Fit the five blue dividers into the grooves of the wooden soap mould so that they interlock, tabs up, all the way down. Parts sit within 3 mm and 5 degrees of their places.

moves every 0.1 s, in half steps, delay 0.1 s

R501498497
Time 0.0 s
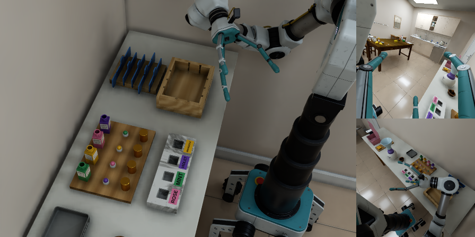C552 R555714452527521406406525479175t500404700i583548700m417548700e601756538

B500503500
B501511500
B501522500
B502533500
B503543500
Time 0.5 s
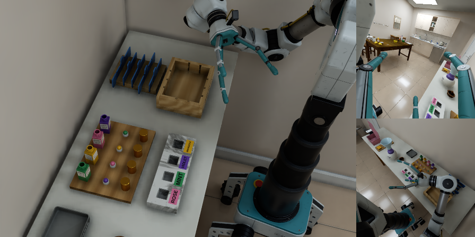C552 R553714448527520406405525479175t500404700i583548700m417548700e599756534

B503551500
B503557500
B504561500
B504563500
B504564500
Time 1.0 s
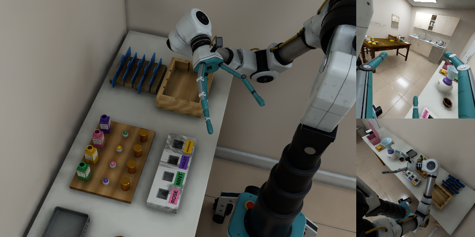C552 R539714418527521406406525479175t500404700i583548700m417548700e586756507

B504564500
B504563500
B503559500
B503553500
B503545500
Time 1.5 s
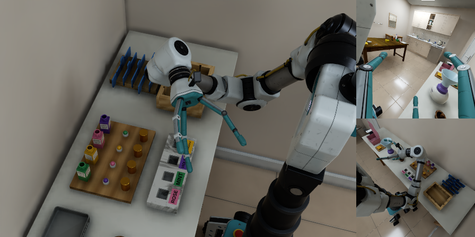C552 R523714385527521406406525479175t500404700i583548700m417548700e569756472

B502536500
B502526500
B501516500
hold
hold
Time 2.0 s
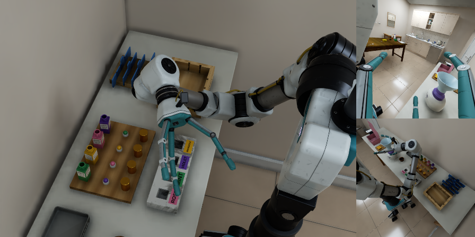C552 R517714373527521406406525479175t500404700i583548700m417548700e564756461

hold
hold
hold
R499500494499500498500 B500500500
R501502493496504487500t500506500i495497500m505497500
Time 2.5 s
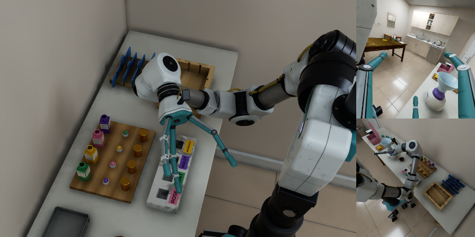C552 R518714375527521406406525479175t500404700i583548700m417548700e564756461

R503504496491510471500t500512500i490494500m510494500
R504506498483516450500t500512500i490494500m510494500
R503506501477520433500t500511500i491495500m509495500
R499508507475522423500t500511500i490495500m510495500
R495508513472522418500t500511500i490495500m510495500
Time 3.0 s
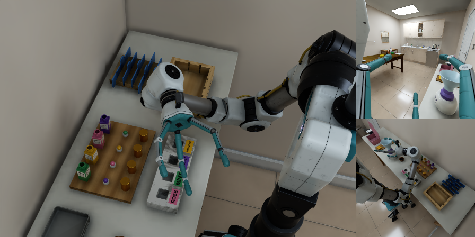C552 R517714375520500402418555484145t500422700i569540700m431540700e577762457

R492508520469520417500t500511500i491495500m509495500
R487508524469520417500t500511500i491494500m509494500e598524469
R482508533469518417500t500511500i491494500m509494500e594518470
R480508538468516418500t500511500i490494500m510494500
R477510544466516419500t500511500i490494500m510494500
